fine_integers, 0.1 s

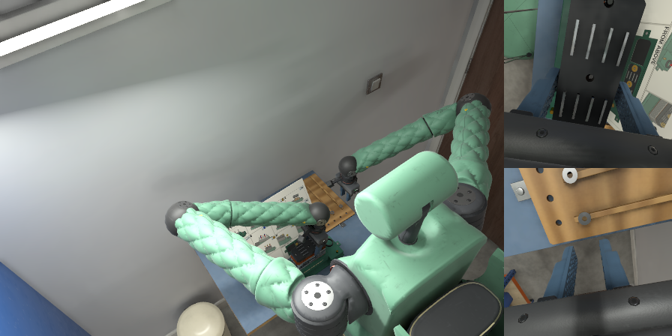R 581 -321 82, 0 0 -100, 100 0 0, 27. L 445 -21 139, 0 14 -99, 100 0 0, 64. Base. Camera -205 496 1636, 58 -28 -76, -53 -84 -10
58121,-32147,8234,-22205,-22179,-14,2741,44467,-2125,13942,-21477,-21529,-1505,6384,0,0,0

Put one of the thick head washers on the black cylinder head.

58115,-32143,8229,-22202,-22177,-20,2741,44386,-2129,15129,-21475,-21530,-1494,6384,2,3,0
